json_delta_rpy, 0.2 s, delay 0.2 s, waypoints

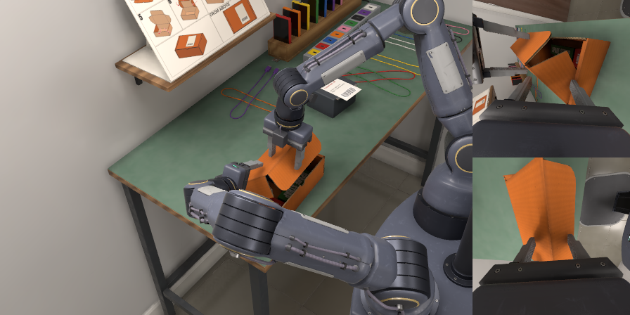R 441 -7 155, 10 0 -100, -100 -1 -10, 66. L 484 74 121, 2 -87 -50, 0 50 -87, 78. Base. Camera -90 802 1054, 48 -56 -68, -80 -59 -8

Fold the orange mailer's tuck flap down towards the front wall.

{"right": {"position": {"x": 1.2, "y": -0.5, "z": -22.6}, "rotation": {"roll": 0.0, "pitch": -12.8, "yaw": -0.3}, "grip": 0.46}, "left": {"position": {"x": -0.5, "y": 0.3, "z": -6.1}, "rotation": {"roll": 0.9, "pitch": 0.2, "yaw": 0.2}, "grip": 0.73}, "base": {"forward": 0.1, "left": 0.1, "turn_left": 0.0}}
